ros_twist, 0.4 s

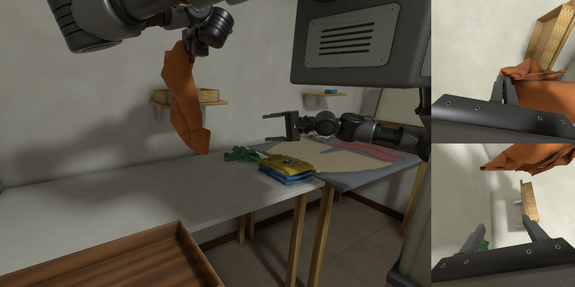R 446 -154 1034, 85 50 -17, 15 9 98, 80. L 586 119 1341, 99 -14 -3, -3 1 -100, 5. Base. Camera -126 528 1234, 77 -57 -29, -60 -80 0

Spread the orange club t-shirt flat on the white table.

right_twist: {linear: {x: 0.000, y: 0.005, z: 0.001}, angular: {x: 0.00, y: 0.00, z: 0.00}}
right_gripper: {position: 0.080}
left_twist: {linear: {x: 0.000, y: 0.002, z: 0.000}, angular: {x: 0.00, y: 0.00, z: 0.00}}
left_gripper: {position: 0.003}
cmd_vel: {linear: {x: -0.094, y: 0.002}, angular: {z: -0.134}}
